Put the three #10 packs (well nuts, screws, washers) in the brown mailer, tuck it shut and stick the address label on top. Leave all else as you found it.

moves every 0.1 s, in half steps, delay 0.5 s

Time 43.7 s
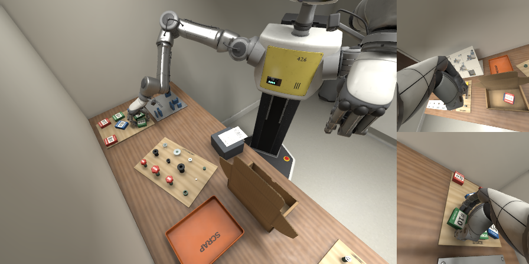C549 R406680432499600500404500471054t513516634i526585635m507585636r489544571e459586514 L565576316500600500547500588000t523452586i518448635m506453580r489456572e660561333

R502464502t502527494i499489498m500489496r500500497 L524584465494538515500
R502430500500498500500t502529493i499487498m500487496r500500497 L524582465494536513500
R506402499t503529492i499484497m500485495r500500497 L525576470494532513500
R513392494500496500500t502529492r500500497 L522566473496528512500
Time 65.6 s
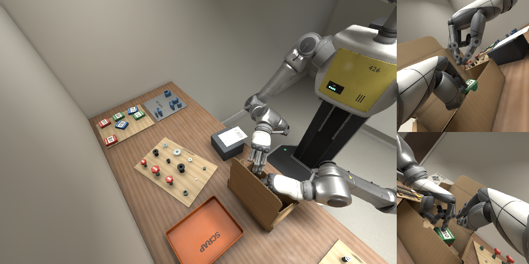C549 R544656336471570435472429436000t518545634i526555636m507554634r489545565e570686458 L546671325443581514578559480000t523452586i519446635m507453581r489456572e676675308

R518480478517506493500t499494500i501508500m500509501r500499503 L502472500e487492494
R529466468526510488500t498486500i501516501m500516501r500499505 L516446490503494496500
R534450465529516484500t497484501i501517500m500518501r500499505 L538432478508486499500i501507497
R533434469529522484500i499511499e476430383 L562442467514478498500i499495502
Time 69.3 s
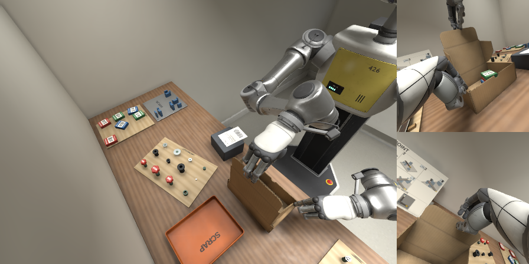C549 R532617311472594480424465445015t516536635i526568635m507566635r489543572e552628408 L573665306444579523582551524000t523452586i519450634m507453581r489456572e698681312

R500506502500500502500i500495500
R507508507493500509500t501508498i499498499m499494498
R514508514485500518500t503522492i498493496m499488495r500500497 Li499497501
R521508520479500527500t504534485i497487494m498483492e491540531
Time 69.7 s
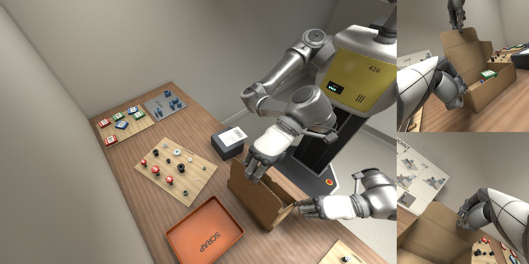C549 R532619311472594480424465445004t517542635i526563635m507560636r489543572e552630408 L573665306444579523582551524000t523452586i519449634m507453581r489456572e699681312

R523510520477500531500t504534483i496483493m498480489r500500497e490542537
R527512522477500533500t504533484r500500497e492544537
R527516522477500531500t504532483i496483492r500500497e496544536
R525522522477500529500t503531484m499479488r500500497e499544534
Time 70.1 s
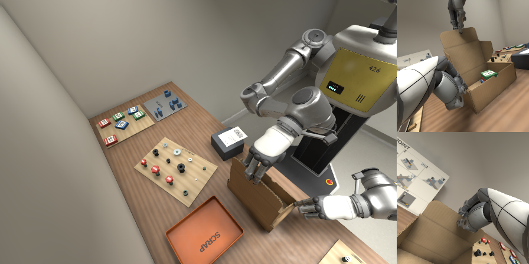C549 R532620312469593478425463446001t517542634i526559636m507559636r489543572e552631409 L573665306444579523582551524000t523452586i519449634m507453581r489456572e699681312

R525526520479500527500t503531484i497482492r500501497e501542533
R525530518482500523500t503530484r500501497e501538531 Li500500499
R522536518487500518500t503530485r500501497 Li500501499
R516542513490500515500t502530485r500501497
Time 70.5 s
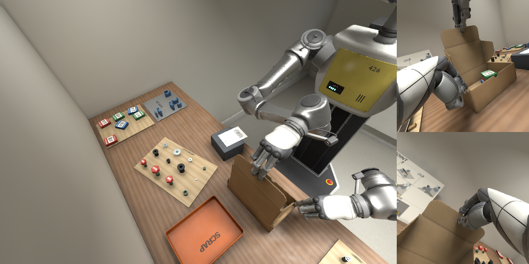C549 R537621315451580465435440453000t518547634i525560636m506560637r489543568e550640416 L573665306444579523582551524000t523452586i518448635m507453581r489456572e699681312

R511548510490500515500t504531483i496483492m499479488 Li500503499
R507552507490500513500t504531484r500501499 Li500504499
R505548505492500511500t504532483m499480490r500502499
R502546502493500509500t504533482i496486494m498481490 Li500504499
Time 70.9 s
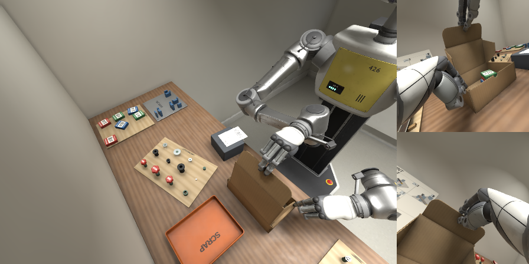C549 R543623319436561454451421464000t518548633i526561636m506560637r489544563e550649424 L573665306444579523582551524000t523452586i518445635m507453581r489456572e698680312

R498544500495500507500t504534482e504516515
R494546497497500506500t505534482e504514513
R491546494498500502500t505534482e504514511 Li500502499
R491538494t504534482i497484493 Li500504499
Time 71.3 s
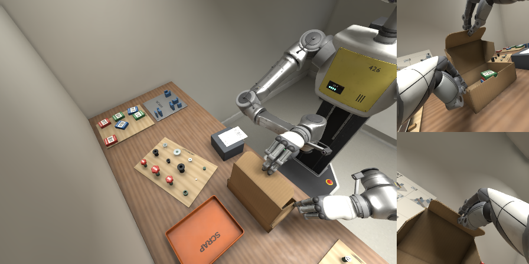C549 R546629321431551450459414470000t518547634i526559635m507559636r489545561e551654428 L573665306444579523582551524000t523452586i518446635m507453581r489456572e698681312

Rt504535482 Li500503499
Rt505536481m496476489 Li500502499
Rt505536481 Li501505498
Rt505536481 Li500504499
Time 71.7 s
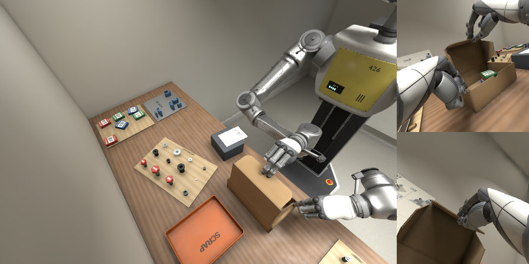C549 R546636322427543447466410475000t518545634i525560635m509562636r489547560e552657431 L573665306444579523582551524000t523452586i518446635m507453581r489456572e698680312

R494518497t502521492i498491497m497486495 Li500502499
R494510497509500491500t500502500i500499500m500499500 Li500504499
R494506497510502489500t500499500i500501500m501500500 Li501507498
R492504497510502489500m501500500
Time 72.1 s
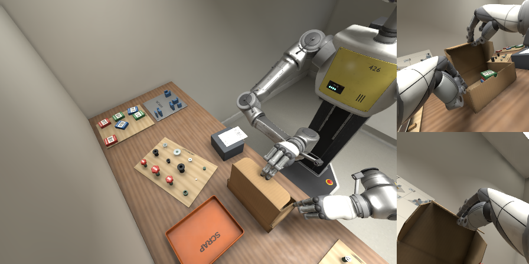C549 R546638322426540446467408478003t517543635i526560635m509564636r489547560e553658431 L573665306444579523582551524000t523452586i518446635m507453581r489456572e698681312

R496506497t500501499i500500499m500500499 Li501507497
R496508499505500495500t500500499i500501499m500500499
R498510500505500495500t500497499i500504500m500503499
R498512500505500495500t499491499i500508500m499505499r500498505 Li501508497
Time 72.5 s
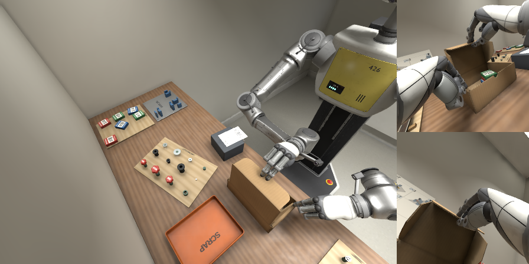C549 R546638321426541447466409476005t517541635i526561635m508564637r489547560e553659431 L573665306444579523582551524000t523452586i518446635m507453581r489456572e698681312

R498512500503500494500t498488499i499513500m499508498r500497507 Li502509497
R500512502503500494500i499514500m498508498r500497507 Li502510496
R500510502503500494500t499495500i498512500m497506498r500499506 L501502496499506496500i501508497
R499508504503500496500i498507500m497502499 L502480486493516493500
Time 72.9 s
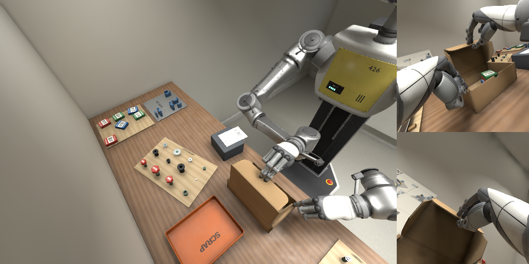C549 R545639321427546449462411473009t517540635i527563635m509567637r489547560e553659430 L573665306444579523582551524000t523452586i518447635m507453581r489456572e698680312

R499506504503500496500i500499500m497498499r500500503 L500458472487524490500
R499504504503500496500i501494501m498495500 L494436461485532492500i500499500e484400412
R501504504i501493501m499494500 L481434454487536494500i499495502
R499504504503500496500i500494500m500493500 L465438452488536496500
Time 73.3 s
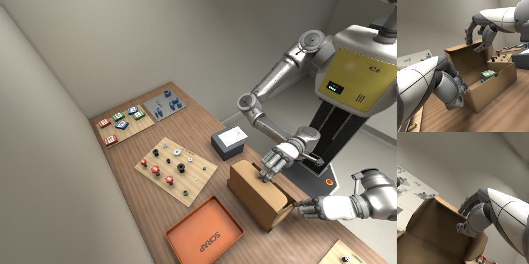C549 R545642321429550450459414471035t515528634i526579635m508579635r489544567e554660430 L573665306444579523582551524000t523452586i519448635m507453581r489456572e699680310

R499502504i500495499m500494500 L455442450488536496500
Rm500494500 L449444451488538496500i500499500
R499502504i500497500 L444450457488538498500
Rm501495500 L439458464490538500500
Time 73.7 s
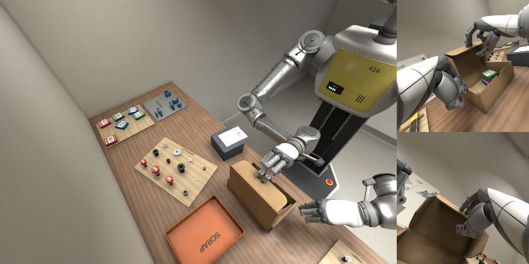C549 R545643321430552451457415470037t515527634i525580636m505581634r489544571e554660431 L573657299453584526588548504000t523452586i520454632m507453581r489456572e696662295

Ri500501500 L434468471492538501500
R500502502500500498500 L428474478492538501500
Rm501496499 L428478497492534501500
L429482525492524501500
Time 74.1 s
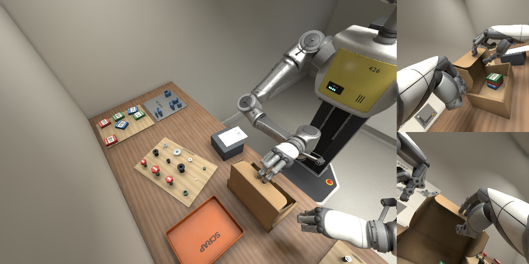C549 R546643321431553451457415469033t515527634i526575635m505577635r489544571e554660431 L565648290461587530587545480000t523452586i519449634m507453581r489456572e684648288

R504500503i500499500m501496499 L435488550494516501500
Ri500498500m501496499 L447494568
R505500505 L465496567
R505502505502500498500e498496500 L489498555498496502500
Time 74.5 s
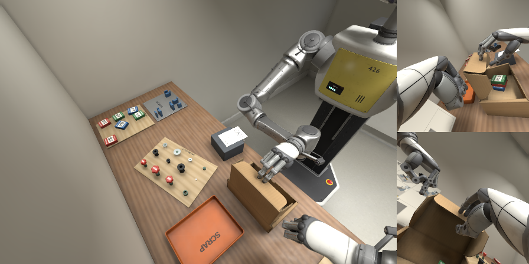C549 R546643321431554451456416469032t515528634i526575635m506576636r489544571e554660431 L551641284470589534578544455000t522452587i519451634m507453581r489456572e660634288

R509504506503500496500e498498500 L510500540
R513506510503500494500 L524500530500494502500
R520512515503500494500 L528502527500492502500
R525516520505500495500m499498500 L532504527499490504500
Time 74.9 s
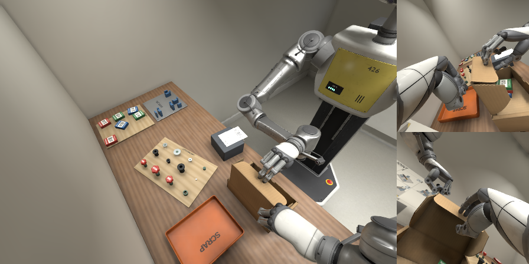C549 R546643322431554451456416469031t515528634i526574635m507575635r489544571e555660430 L537639294474590535570543443000t522452587i519451634m507453581r489456572e642627295

R529520523505500495500 L534508528499488504500
R529526523505500495500m499500500 L534516528499488504500
R527530521503500494500m500501500e511518508 L530522525499488506500
R525534520503500494500e511518510 L526528524499488506500
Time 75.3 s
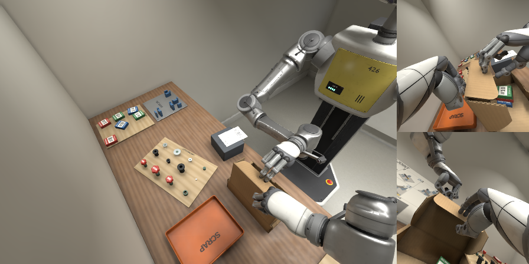C549 R547644323432556452455417468030t515528634i526573635m507574635r489544571e555661431 L538639301473590533571542444000t522452587i519451634m507453581r489456572e647632294

R523536520505500495500e513518510 L525530520497488504500
R522538518505502493500e515520510 L523532520497488504500
R518540515505502493500 L522532518499488504500
R514538512505500495500 L516530515499488504500
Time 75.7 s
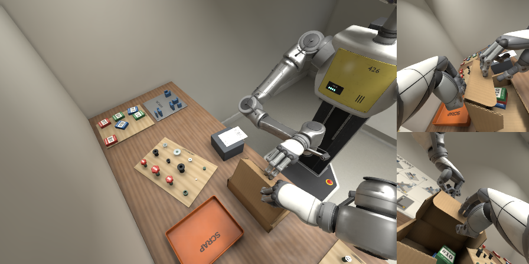C549 R554648327434559454452420465030t515528634i526574635m506573635r489544571e558665432 L546641306467590530575544451000t522452587i519451634m507453581r489456572e660642291

R512536512505500495500i500500501 L512528512497490504500
R511536510503500494500 L510528512497490504500
R509534509503500494500i500501501 L511528510498492502500
R507532507505500495500e505510509 L511526510i499497501
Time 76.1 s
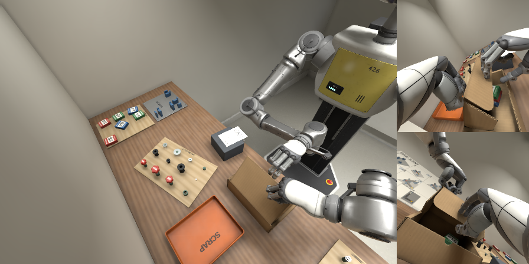C549 R559654330436562455449422464030t515528634i526574635m507574635r489544571e560668434 L550646309462589525577545456000t522452587i519451634m507453581r489456572e666648291

R509524509i500502500m500500501e503506505 L511526510500498500500
R516514515503500496500i501503500e506508503 L511528510i499496501
R527496522m500502501e510510502 L511530510e515514506
R540480531e513508496 L509530509e513512506
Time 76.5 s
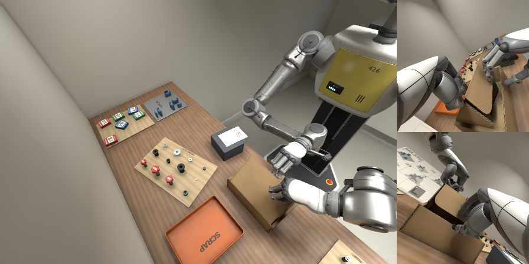C549 R562662332439566457446425462029t515528634i525572636m507574635r489544571e562672436 L553652311458588521579547461000t522452587i519451634m507453581r489456572e672654293

R545470536i500499500e513506492 L507526509i499496501
R543468533e518510491 L505522507
R538470528e532522493 L503518505i499495501
R534472526e535524493 L501514504
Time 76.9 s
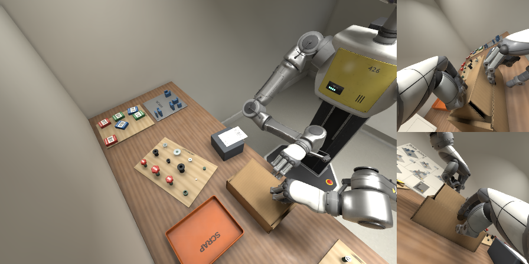C549 R565668335441569458444427460030t515528634i526574636m507573636r489544571e564675438 L555658313457588520580547463000t523452586i519449634m507453581r489456572e677659295

R529476523 L501512504
R520480517 L499512504
R514488514 L500506502i499495501
R514490512 L502492498
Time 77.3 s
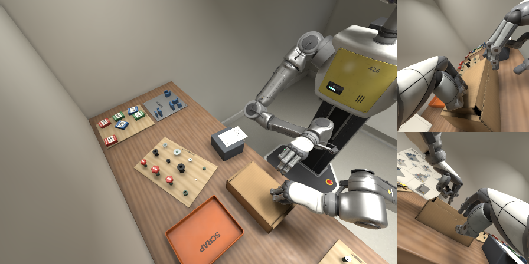C549 R572663340441569458444428460030t515528634i526574636m507574636r489544571e567677437 L556662314457588520580547463000t523452586i519449634m507453581r489456572e679660296

R518488515 L507472495
R520488515 L509458491i499497501
R516490513 L509456491i500499501
R509494509 L505466495i500501500
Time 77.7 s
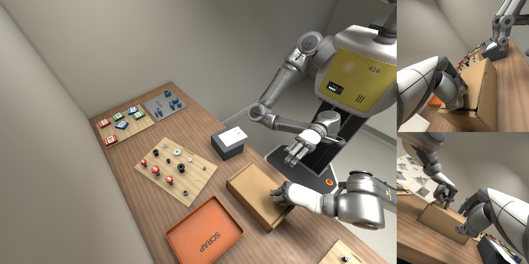C549 R578658345441569458444428460030t515528634i526573636m507574636r489544571e572680436 L557665314457588520580547463000t523452586i519448634m507453581r489456572e679662296

L502480498
hold
hold
L502498502
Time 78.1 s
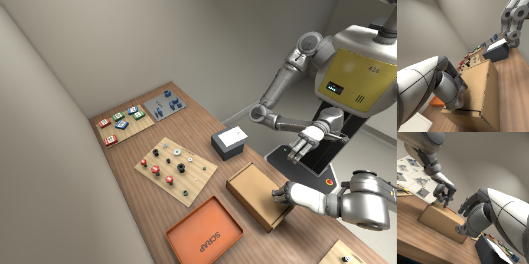C549 R581656347441569458444428460030t515528634i526573636m507574636r489544571e574681434 L558661313458588520580547463000t523452586i518448635m507453581r489456572e680659295

hold
hold
hold
R504498503 L501498504
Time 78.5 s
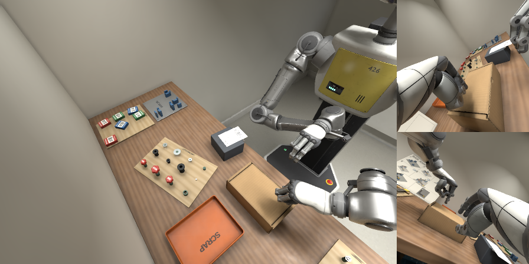C549 R582655347441569458444428460030t515528634i526573636m507574636r489544571e574681434 L558656312457588520580547463000t523452586i519448634m507453581r489456572e680657293

L501498506
hold
L499498504
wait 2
Rt499497501i499505501m500496498
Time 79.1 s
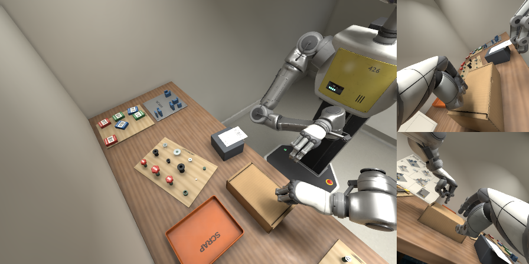C549 R583655347441569458444428460030t515528634i526573636m507574636r489544571e574681434 L559656312458588520580547463000t523452586i519448634m507453581r489456572e680657293

Rt497486502i497517502m499483487
Rt495473501i495527501m499476469
Rt495471499i495531498m500481457
Rt497476497i494522497m501491465
Ri495511497m501497478
hold
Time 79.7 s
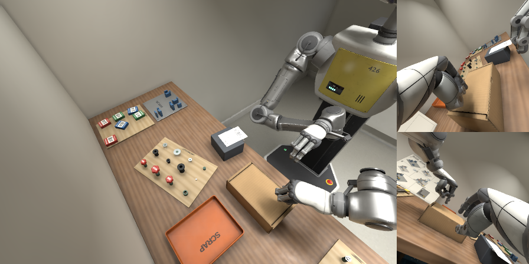C549 R583655347441569458444428460035t514523635i525580637m506567631r489544571e574681434 L558656312458588520580547463000t523452586i519448634m507453581r489456572e680657293

Rm500499495
Rm500500498 L500498500
L495498479498494500500
L487496451498488498500
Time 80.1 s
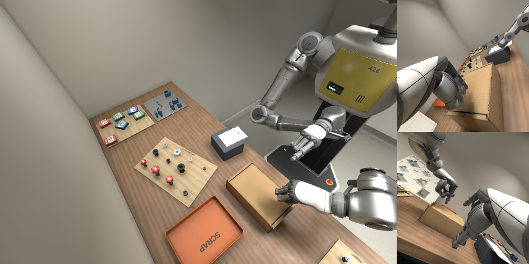C549 R583655347441569458444428460070t509493634i519611635m506548588r489544571e574681434 L558656312458588520580547463000t523452586i519448634m507453581r489456572e680657293

L481496428499486496500
L478496420499484494500
R499498504 L481498428499484496500
L485496443496486497500
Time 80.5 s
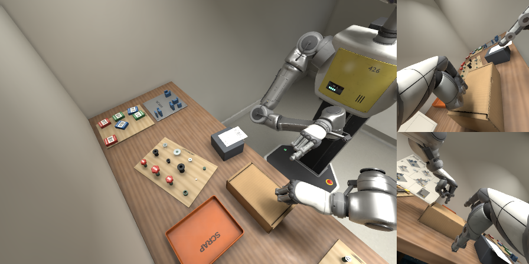C549 R583655347441569458444428460072t509490633i516609635m507547581r489544571e574681434 L558656311457588520580547463000t523452586i519448634m507453581r489456572e680657293

L492498462496490497500
L495496479
L497498493
hold
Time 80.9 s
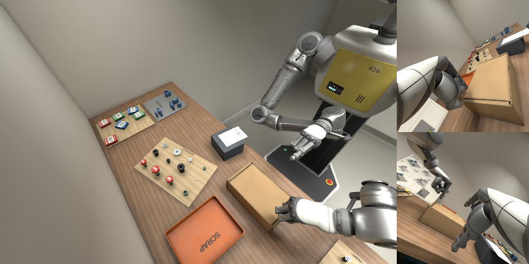C549 R583655347441569458444428460072t509490633i516609635m507547581r489544571e574681434 L554656296459590515585544471000t523452586i519448634m507453581r489456572e677653291

hold
L502498502
hold
B497504496
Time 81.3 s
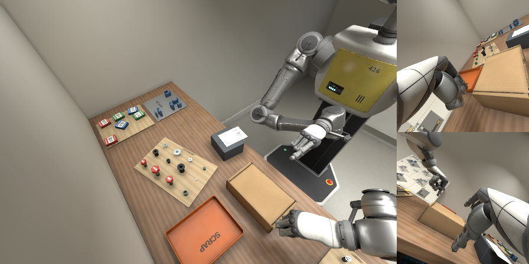C549 R583655348441569458444428460072t509490633i516609635m507547581r489544571e574681434 L552656288459591512587542476000t523452586i519448634m507453581r489456572e675651290

B491513487
B485523477
B479533468
B474541459
B469549452
